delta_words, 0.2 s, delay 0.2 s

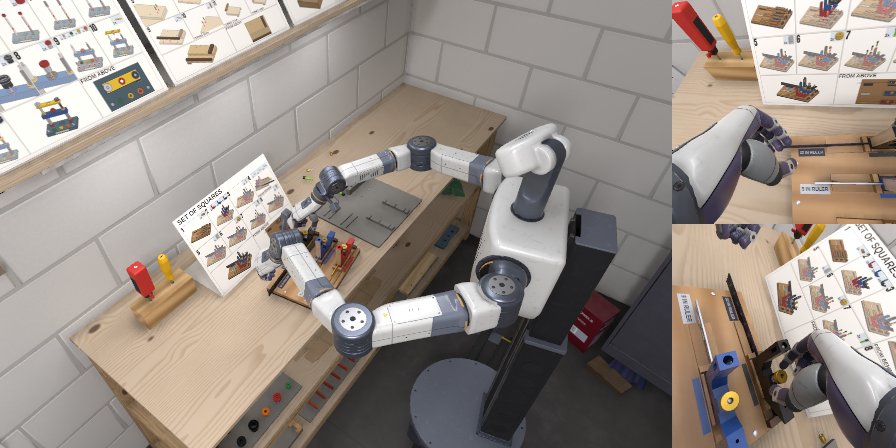R -112 1158 1151, 1 100 1, -97 1 -26, 14, tips 15 26 124, 16 68 126, 7 43 74, -10 40 66, -21 39 59. L -185 1105 950, 27 91 32, 96 -24 -11, 18, tips 15 -31 124, 21 -64 125, 4 -63 125, -12 -64 122, -27 -66 110. Base. Camera 1253, 0 70 72, 100 1 0

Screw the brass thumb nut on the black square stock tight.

R left 1 down 1 cw 5 close 11t500506500i500492499m500500501r500500500l500501500 L right 0 open 1t500500500i500499500l500500500 B500500500
